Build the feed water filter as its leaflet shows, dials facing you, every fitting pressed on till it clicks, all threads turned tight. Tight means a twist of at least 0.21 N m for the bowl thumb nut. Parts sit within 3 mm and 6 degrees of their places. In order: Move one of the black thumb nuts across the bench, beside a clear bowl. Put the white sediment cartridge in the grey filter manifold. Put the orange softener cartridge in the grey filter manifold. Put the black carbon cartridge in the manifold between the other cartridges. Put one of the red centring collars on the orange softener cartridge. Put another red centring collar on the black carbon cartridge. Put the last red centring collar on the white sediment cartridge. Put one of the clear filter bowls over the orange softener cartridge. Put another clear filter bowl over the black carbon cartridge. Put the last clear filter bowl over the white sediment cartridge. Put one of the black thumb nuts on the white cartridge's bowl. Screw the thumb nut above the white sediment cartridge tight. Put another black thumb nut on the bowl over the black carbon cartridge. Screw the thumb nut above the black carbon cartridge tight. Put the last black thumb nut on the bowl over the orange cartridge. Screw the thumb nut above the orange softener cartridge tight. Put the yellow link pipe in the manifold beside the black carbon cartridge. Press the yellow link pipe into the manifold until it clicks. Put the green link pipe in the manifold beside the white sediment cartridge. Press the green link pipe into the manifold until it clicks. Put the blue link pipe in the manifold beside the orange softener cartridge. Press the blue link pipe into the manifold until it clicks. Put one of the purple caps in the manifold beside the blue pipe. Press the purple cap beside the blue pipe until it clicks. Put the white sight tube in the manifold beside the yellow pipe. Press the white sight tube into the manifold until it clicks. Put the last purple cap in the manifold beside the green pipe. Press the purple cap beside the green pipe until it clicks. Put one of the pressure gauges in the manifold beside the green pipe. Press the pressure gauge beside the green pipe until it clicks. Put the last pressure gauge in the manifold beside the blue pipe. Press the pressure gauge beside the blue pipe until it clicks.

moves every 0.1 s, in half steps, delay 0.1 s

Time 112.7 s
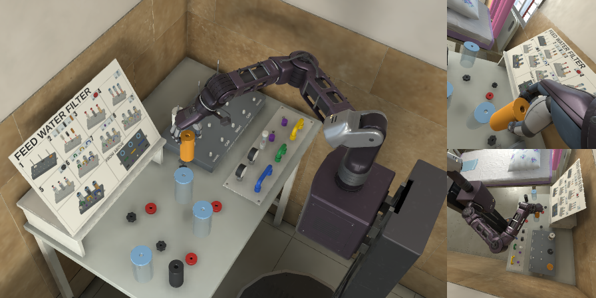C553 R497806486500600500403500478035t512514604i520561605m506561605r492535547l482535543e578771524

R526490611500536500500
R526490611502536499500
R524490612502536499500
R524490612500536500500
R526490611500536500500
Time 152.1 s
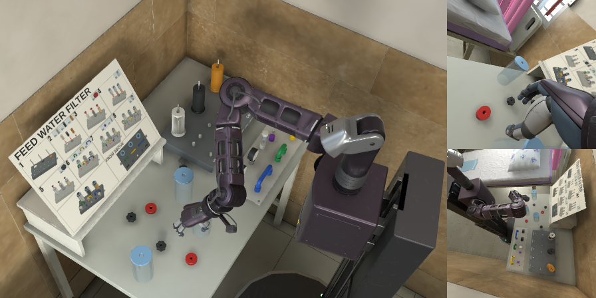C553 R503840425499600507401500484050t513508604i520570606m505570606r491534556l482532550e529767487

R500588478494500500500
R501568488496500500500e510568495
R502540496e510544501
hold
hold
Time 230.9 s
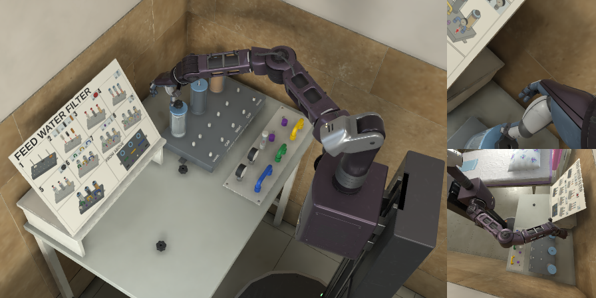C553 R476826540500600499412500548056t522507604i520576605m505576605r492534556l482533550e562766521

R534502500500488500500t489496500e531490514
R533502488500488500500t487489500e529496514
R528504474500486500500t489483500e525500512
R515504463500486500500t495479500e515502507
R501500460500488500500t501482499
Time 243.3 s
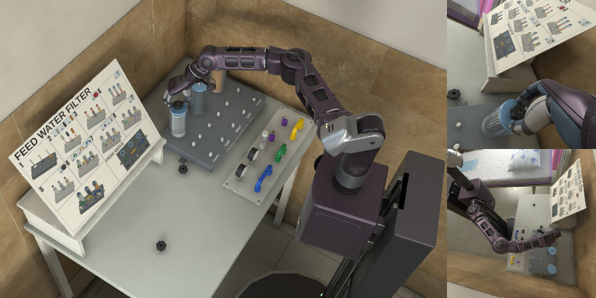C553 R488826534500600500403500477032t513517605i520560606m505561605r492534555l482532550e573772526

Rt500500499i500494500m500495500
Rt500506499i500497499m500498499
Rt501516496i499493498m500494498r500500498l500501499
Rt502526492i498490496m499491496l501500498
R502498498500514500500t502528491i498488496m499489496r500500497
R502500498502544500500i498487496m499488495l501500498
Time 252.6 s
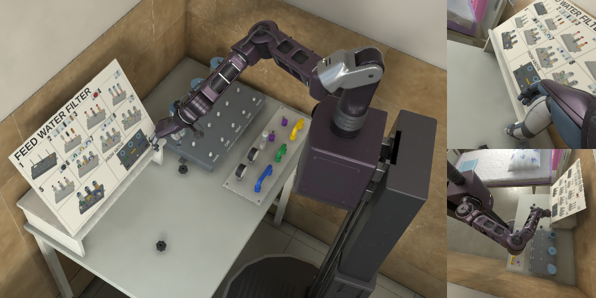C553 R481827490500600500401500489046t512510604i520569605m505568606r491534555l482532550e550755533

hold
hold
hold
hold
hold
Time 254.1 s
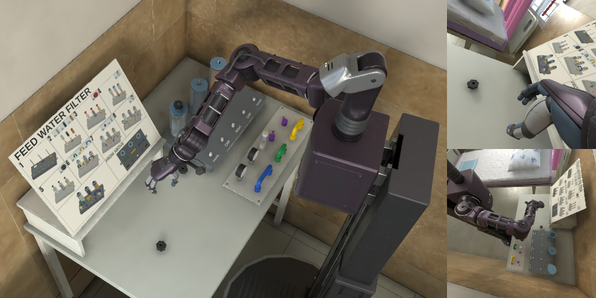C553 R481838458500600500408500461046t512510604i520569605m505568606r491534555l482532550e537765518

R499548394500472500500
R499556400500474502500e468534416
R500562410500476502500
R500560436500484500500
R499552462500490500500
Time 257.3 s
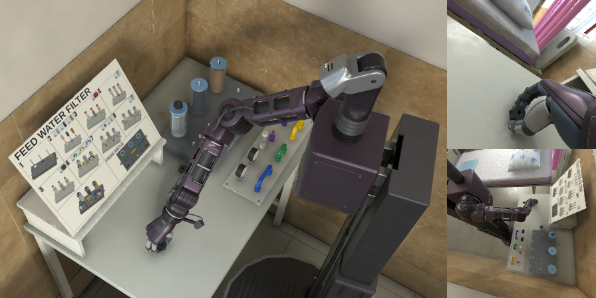C553 R480867428499600500422500437027t512516605i520554606m505556606r491534555l482532550e530784486

Rt501515497i499497499m500493498r500500497l501500498
Ri499496499
R507492510500502500500i499495498l501500498
R516478527500506500500m499492497r500500498l501500498
R526464552500512500500r500500498
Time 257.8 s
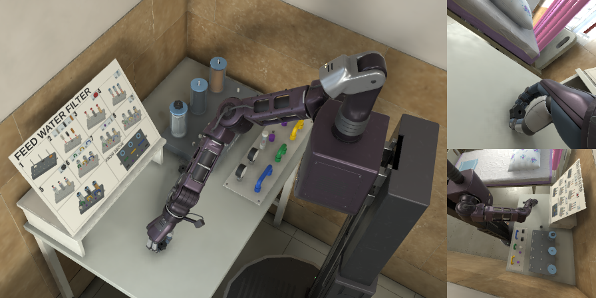C553 R481866429500600500422500438024t513519604i520555605m506556606r492533553l483533548e530784487

R539454577500518500500r500500498l500500498e531484598
R546452593500520500500t501514497i499494499m500491497r500500498l500500498
R547452599500522500500t501516496r500500498
R545452601500522500500i499493498m500491496r500500498l500500498
R543452601500522498500r500501498e560466590
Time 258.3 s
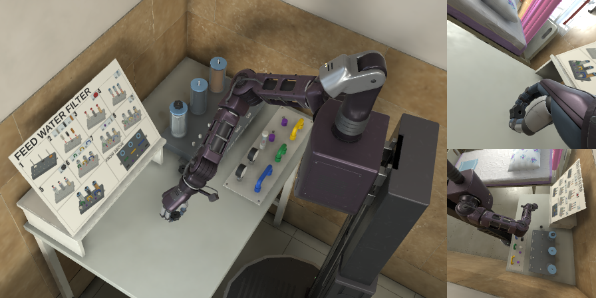C553 R492853453499600500412499453024t513519604i520555605m505555606r492533550l482533545e543779516

R539452604500522498500t500516496l500501499e562458584
R537456602500520498500e563456576
R533456604502520500500e567454570
R529454604502520500500
R523454607500522500500i500494499r500501499l500501499
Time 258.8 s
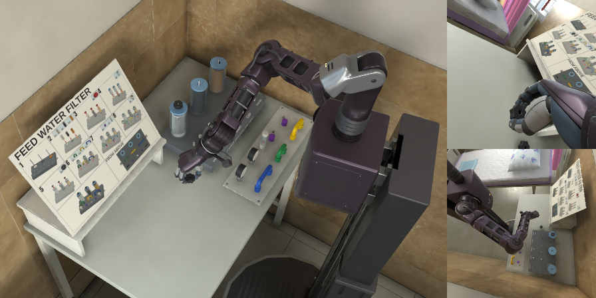C553 R501842480499600500405499470024t513519604i519555605m505555605r492534548l482534544e560768535

R519456607500522498500
R516456609500520498500
R514456609500520500500
R510458612500520500500e560450526
R506460612502520500500r499501499e554452520
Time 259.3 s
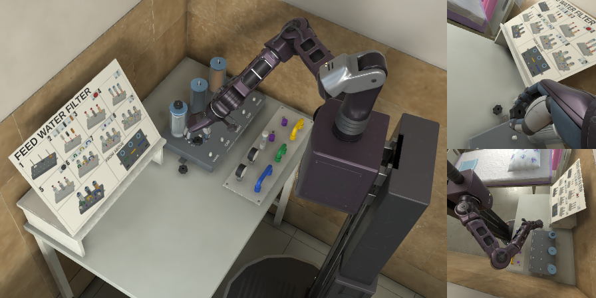C553 R505832505500600500401500487024t513519604i520555605m505555605r492535547l482535543e574758544

R502460612502520500500e547456515
R502462612500520500500
R500462612500520500500
R498466612502520498500
R494468615502520498500
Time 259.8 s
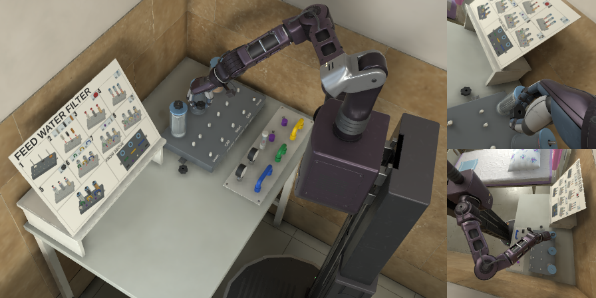C553 R505822534500600500400500504024t513519604i520555605m505555605r491536547l482535543e586748547

R492472613500518500500
R493482601500516500500
R495498579502514500500
R497506548502510500500
R497504520
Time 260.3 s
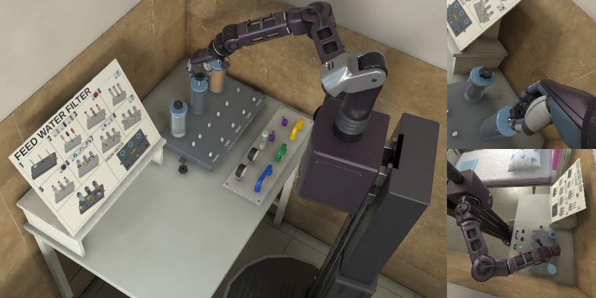C553 R504818559500600500402500518024t513519604i520555605m505555605r491536547l482535543e587746547

R500500504
hold
hold
R500498496
hold
R500500494
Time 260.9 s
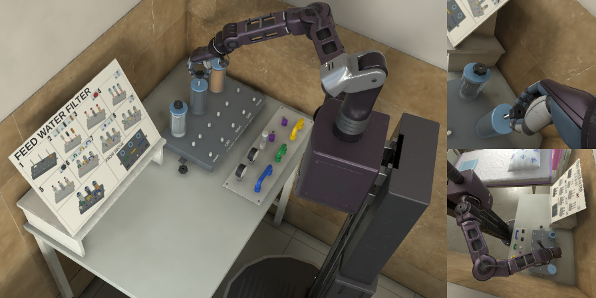C553 R503819561500600500402500519024t513519604i520555605m505555605r491536547l482535543e586747547

R500500494
hold
hold
hold
R500506496
R500516496
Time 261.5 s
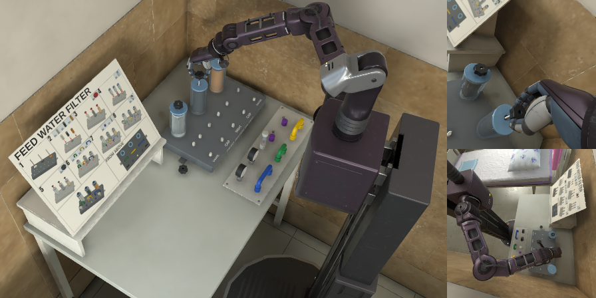C553 R503819561500600500402500519024t513519604i520555605m505555605r491536547l482535543e586747547

R500522496
R500522498
R502520498
R502520496500502500500
R502514496500522500500
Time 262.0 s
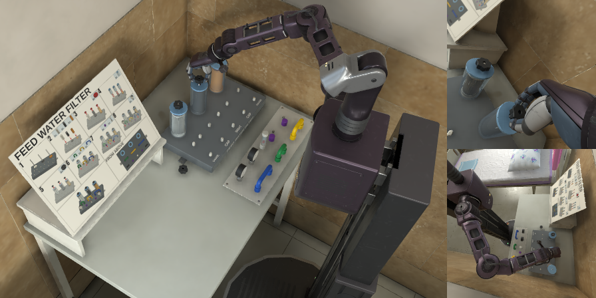C553 R503825561500600500402500519024t513519604i520555605m505555605r491536547l482535543e584749547

R502506496500548498500
R502502496500574498500e500520498
R502500496502590500500
R502498498504572502500
R500498498502536502500t504514497i498493498m499488496
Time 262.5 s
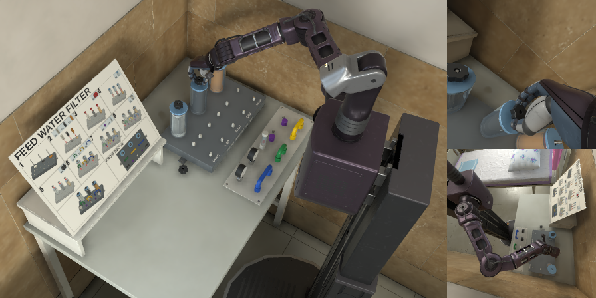C553 R503826560501600500425501566023t510520604i521555605m506557605r491536547l482535543e583752546

hold
hold
R502500496
Rt501509498i500496499m500494498
Rt500502500i500499500m500499500
Rt500498500i500502500m500502500
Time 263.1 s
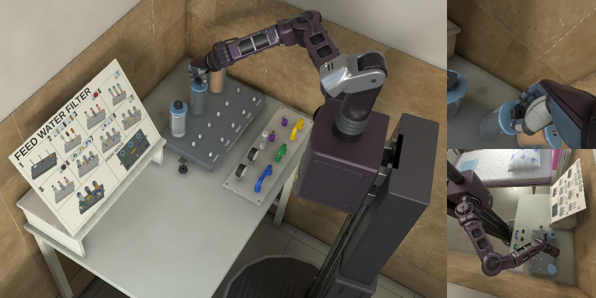C553 R503826561500600500431500572024t512519604i520555605m505557606r491536547l482535543e581753546

Rt500496500i500504500m500504500
Rt500492500i500510500m500509500r500499501l500500501
Rt500484500i500521499m500520499r501498503l501498502
Rt501487500i500517500m500516500r500499505l500498504
Rt501492500i500510500m501509500l500499503
Ri500502500m501502500r500500502l500500502
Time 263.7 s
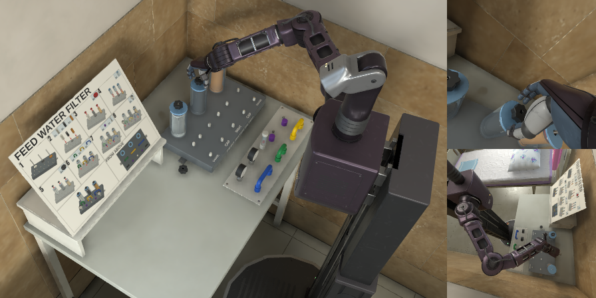C553 R503826560500600500431500572056t512505605i520574605m505574606r492534550l482533545e581753546

Rr500501503l501500501
Rl501500501
Rr500500502l500500501
Rr500500501l500500501
R502496498l500500501
R494496494r500500501l500500501
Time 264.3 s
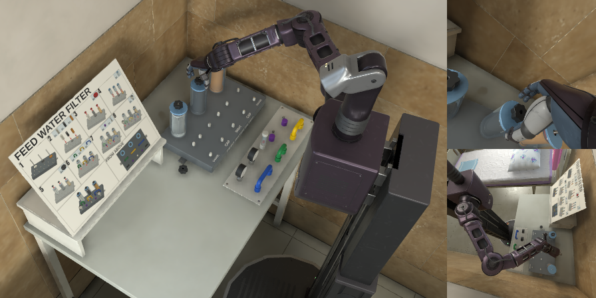C553 R503826560500600500431500572061t513503605i520576605m506576606r492535554l482533548e581753546

R475498488l500500501
R457500487r500499501l501500501
R446500502l501500501
R449498524
R461498545l500500501
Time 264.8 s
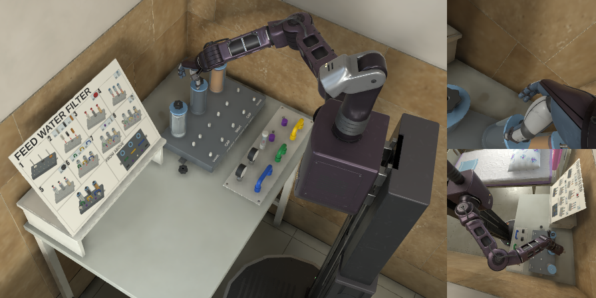C553 R494826560501600500431500572061t513503605i520576605m506576606r492534555l482533549e574754544

R482498553
R508498552
R527498538502498502500
R539498515500494502500
R539498491500488500500
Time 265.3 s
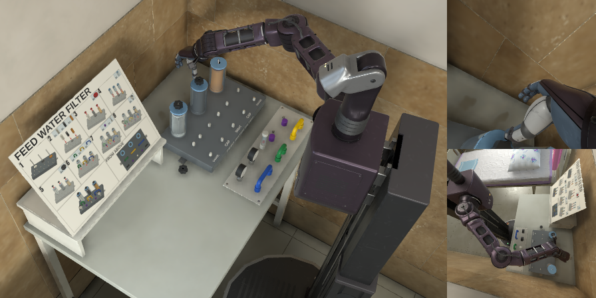C553 R494826572500600500430500571061t513503605i520576605m506576606r492534555l482533550e571755543

R535498478500486500500
R526500468500488500500t499494499
R513500461500488500500t502491499
R501500458500488500500t504490499
R487498461500486500500t507491500
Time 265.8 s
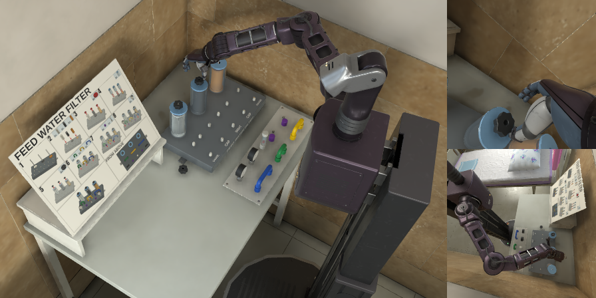C553 R500826568500600500423500563058t507505604i520576605m506576606r492534555l482533550e580754546

R476498468500486500500t509495500e484494497
R468498478500488500500t509499501
R465498490500488500500t508502501
R468500504500488500500t505505501
R477500514500488500500t502507501
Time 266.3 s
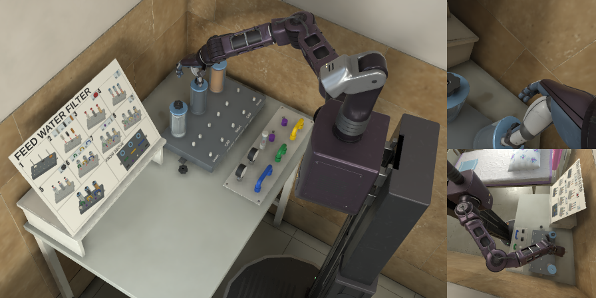C553 R494826563500600500415500553067t518496604i520576605m506576606r492534555l482533550e574754544

R489500521500488500500t498508501
R501498522500488500500t496507500
R513498521500486500500t493507500
R525500516500486500500
R532500506502486500500t490499500
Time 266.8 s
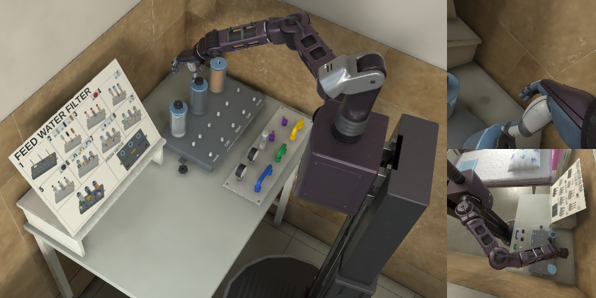C553 R493826567500600500410500544052t522512604i520576605m506576606r492534555l482533550e574753544

R536502492502486500500t487493500
R533504478500486500500t488487500
R524504466500486500500t492481500
R509502459500486500500t499480499
R493500458500488500500t504484499
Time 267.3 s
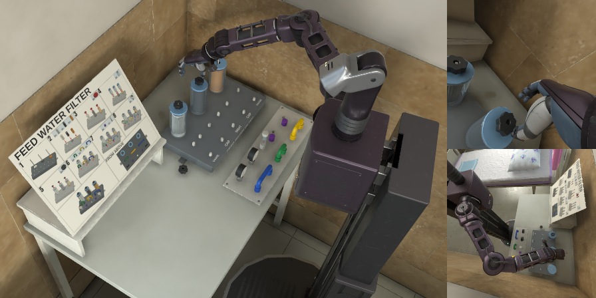C553 R498826565499600501406499534057t503506604i520576605m506576606r492534555l482533550e580753546

R480500465500488500500t508491499
R472500478500488500500t510497501
R471500492500488498500t508502501
R472500504500488500500t506506501
R477500514500486500500t503510501
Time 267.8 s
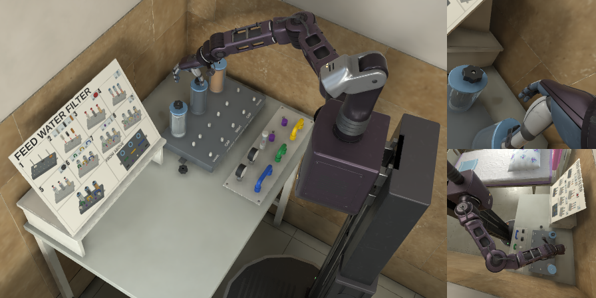C553 R494826560500600500403500524072t515491603i520576605m506576606r492534555l482533550e576753545

R487500521500486500500t498511501e483502493
R500500524500486500500t494511501
R514502523500486500500t492508501
R527504518500486500500t489504500
R535504508502486500500t488498500
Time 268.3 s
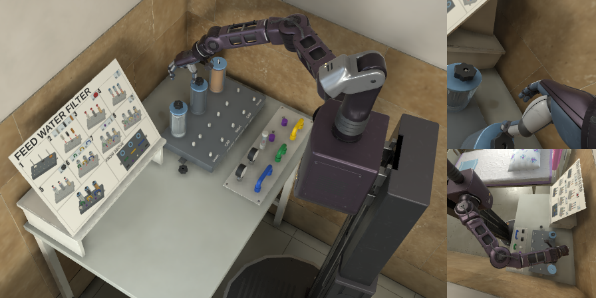C553 R492826564500600500401500512050t522513604i520576605m506576606r492534555l482533550e573755544

R538504493502486500500t485492500
R535504480500486500500t488486500
R526504468500486498500t494481500
R513502461500486500500t501480500
R497500460500488500500t507485500
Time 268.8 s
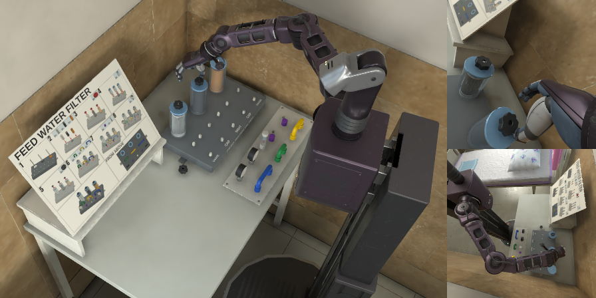C553 R498826562500600501400500501058t500506603i520576605m506576606r492534555l482533550e579755545

R486500465500488500500t511492501
R474500476500488500500t513498501
R469500486498488500500t513504502
R470500500498488500500t508509502
R475500512500486500500t502512501
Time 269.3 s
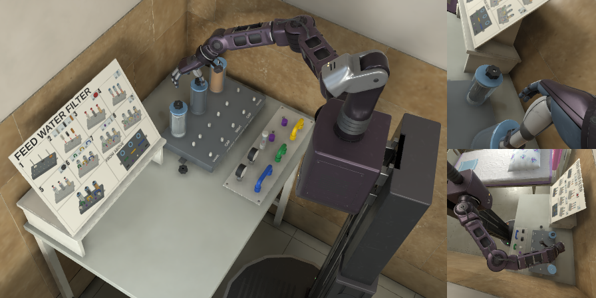C553 R494826556500600500400500491072t518491603i520576605m506576606r492534555l482533550e576756544

R487500521500486500500t496512501
R502500524500486500500
R516502525502486500500t488506501
R527504518502486500500t486499500
R535504508500486500500t487493500
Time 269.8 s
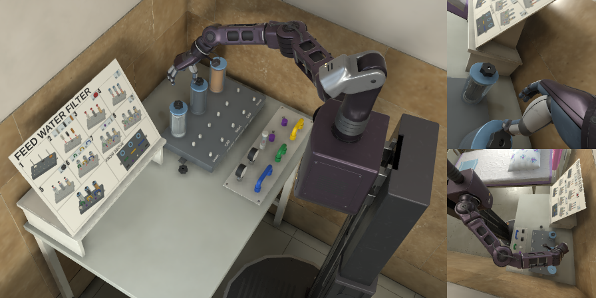C553 R491826560500600500402500480050t521513604i520576605m506576606r492534555l482533550e571760542

R538506495500486500500t489488499
R537506481500486498500t494483500
R530504470500486498500t500481500
R515502461500486500500t507483500
R501498460500488500500t512491500
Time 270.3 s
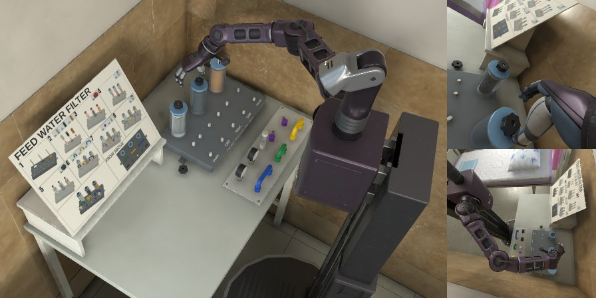C553 R498827559500600500405500468062t500501602i520576605m506576606r492534555l482533550e576760544

R486498465500488500500t513497501
R476498474500488500500t513503501e474500494
R471500486500486500500t508508501
R472500500500486498500t502510501
R479500511500488498500
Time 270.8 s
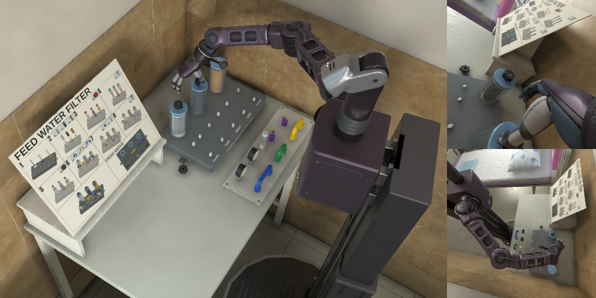C553 R494826553499600500409500458068t522495603i520576605m506576606r492534555l482533550e573760543

R489500521500488500500t495506501
R504502528500486500500t490503501
R518502525500486500500t487499500
R529504520500486500500t486494500
R537504512500486500500t487488499
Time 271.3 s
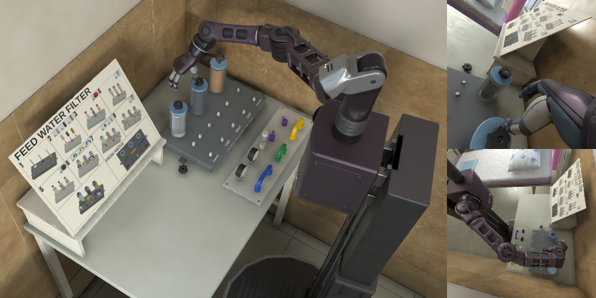C553 R492826557499600500414499449048t518516604i520576605m506576606r492534555l482533550e565762539

R544506501500486500500t492484500
R541504491500488498500t498480500
R534504492t504478501
Rt509476500
Rt513475500
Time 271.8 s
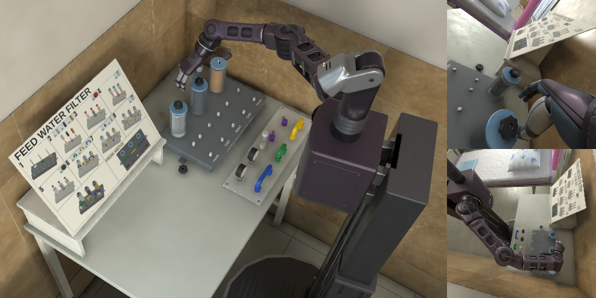C553 R497826557499600500420499440048t497516602i520576605m506576606r492534555l482533550e570762541

Rt517475500
Rt520475500
R514502499t524482499
R498486494t509501501
R487474493t499510502
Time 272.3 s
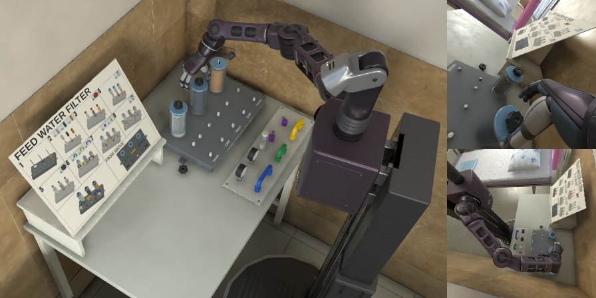C553 R501826558500600500419500441073t518490602i520576605m506576606r492534555l482533550e571762542

R504476504t494512503
R531486518
R535494518
R521498507t499502500
hold
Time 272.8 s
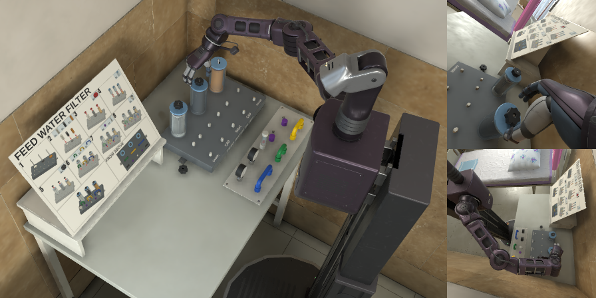C553 R503823560500600500419500441062t513502605i520576605m506576606r492534555l482533550e574760543

hold
hold
hold
hold
R502498500
R502498500
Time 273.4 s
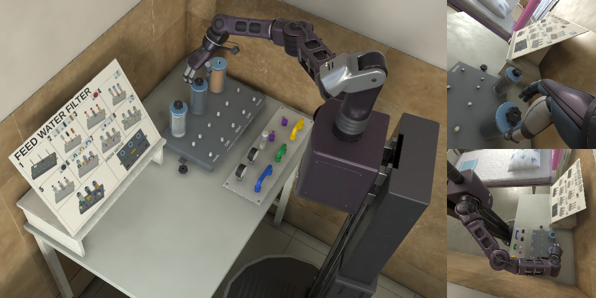C553 R504823560500600500419500441061t513503605i520576605m506576606r492534555l482533550e575760543

hold
hold
R504508498t500504500i500495500m500495500
R504516498
R502518498t500504500i500495500m500495500
R500512498500496500500t500504500i500495500m500495500
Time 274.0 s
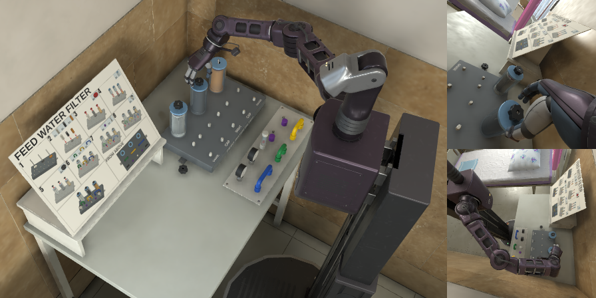C553 R504825561500600500419500441053t513506605i520571605m506572606r492534555l482533550e574761543

R500506498500484500500t500504500m500495500
R502500496500472500500t500504500i500497500
R500498496500476502500t500501500i500499500m500499500
Rt500505500i500496500m500497499r500500499l500500499
Rt500499500i500499500m500499500r500500501l501500500
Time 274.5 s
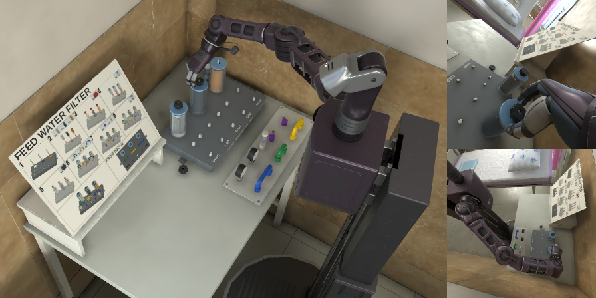C553 R504826561499600499429499430044t513510605i520567605m506567606r492534555l482533550e569763541

Rt500506499i500497499m500497499r500500499
Rt500500499i500501500m500501500r500500501
Rt500505500i500495500m500495500
Rt500504500
Ri500495500
Rt500504500i500495500m500495500
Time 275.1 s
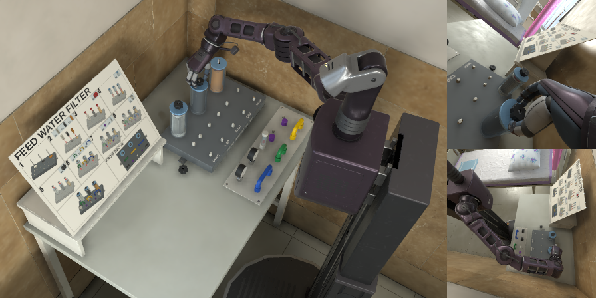C553 R504826561499600499429499430034t513516604i520562605m506562605r492534556l483533550e568763540

Rt500503500i500495500m500495500
Rt500503500i500495500m500495500
Rt499500500i500499500m500499500
Rt500509498i499496499m500496498r500500499l500500499
Rt501519495i498492497m499492496r500500497l500500498
Rt502525492i498488496m499488495
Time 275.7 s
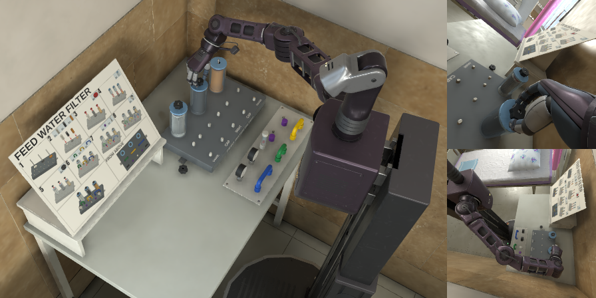C553 R504826561499600499429499430025t513519604i520557605m506557605r492534555l483533550e568763540

R502498500502522498500l500500498
R502498500502562498500i499487496r500500498l501500498e572476527
R502498500502590500500r500500498
R502498500500588502500t503523492m500488495r500500498l501500498
R500498502500578502500t506523493i497489497m499486495r500500498l500500498e543462513
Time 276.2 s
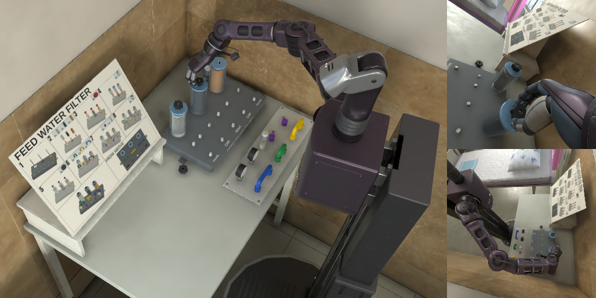C553 R504827560501600501409501458023t510521604i521555605m505558605r492534552l483533547e579759544

R500498502500572502500
R502498502500568502500t509523493r500500498l500500498
R502500502500564500500
R502500502500564500500t512523492r500501498l500501499e508502501
R502498504500556500500
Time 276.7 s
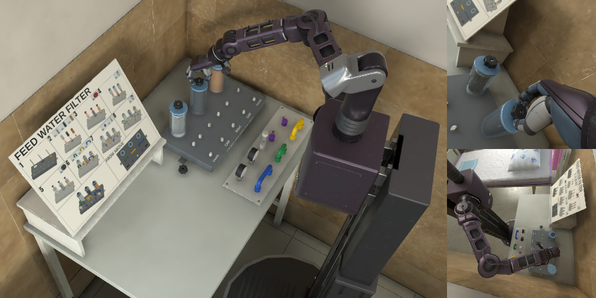C553 R504827560500600500401500517022t507522604i520555605m505559605r492533549l482533544e585752547

R504498506502536502500
Rt514523492m499485494r500501499l500501499
hold
Rt516524492m499484494
Rt516526490i498489496m499483493r499501499
R504498506500506498500t517531487i497486495m499481492
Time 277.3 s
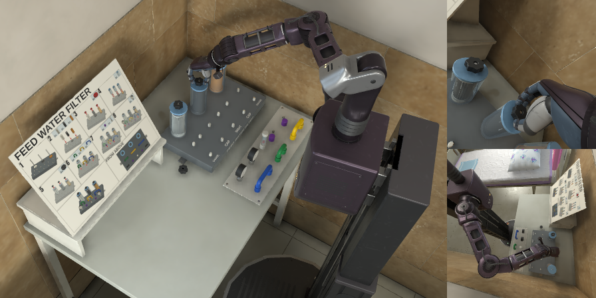C553 R503827560499600500408499540022t507522604i520554605m506559605r492535548l482535543e586753547

R504498506500508498500t517532486
R504498506500512500500m498480492
R506498506502516500500t518532485m498480491
R506498506502520500500
R504498506500522498500
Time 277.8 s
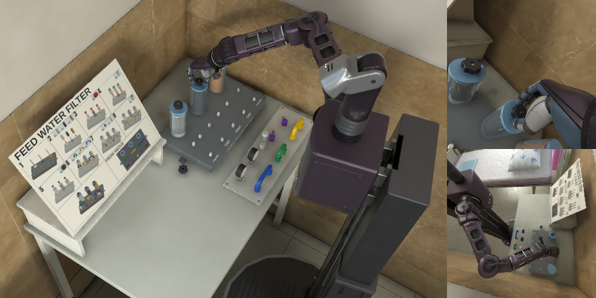C553 R503826560499600500411499545022t510522604i520554605m505558605r491536547l482535543e586754547

R504498504500518498500
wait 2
R506498506t513528489i498487495m498483493
Rt506512497i499494498m499492498
Rt500499500i500501500m500501500
Rt500497500i499503500m500503500
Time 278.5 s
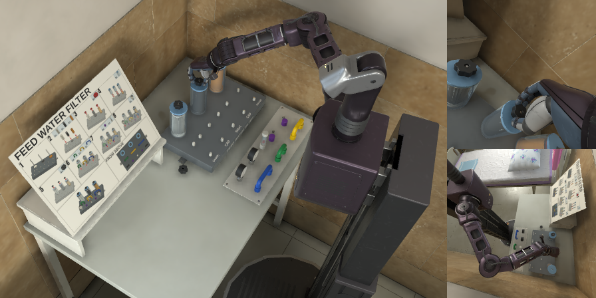C553 R503826560500600500414500552023t510521604i521554605m506559606r491536547l482535543e585754546

Rt501496500i499505500m500504500
Rt502487500i499514500m500512499r500500502l500500502
Rt502489500i499513499m500510499r500499503l500499503
Rt502493500i499509499m499504499r500499506l500499505
Rt501499500i500502500m499499500r500499505
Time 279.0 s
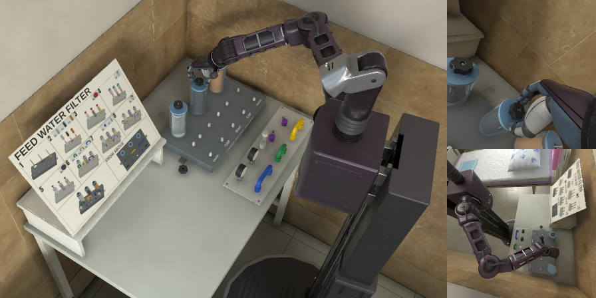C553 R504826561500600500415500553045t511511604i520567605m506570605r491535549l482534544e586754546

Rr500500503
Rr500500502l500500501
Ri500499500l500500501
R500496498
R502478494500498502500r500500501
R503456490500494502500l501500501
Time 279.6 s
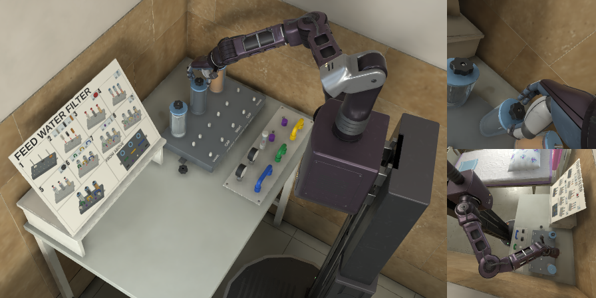C553 R504826561500600500415500553047t512510604i520569605m505569605r491534554l481534549e585754546

R513456461500486500500
R523472424500476500500r500499501
R527498400500468500500l500499501
R527520392500466500500
R523536392500468498500
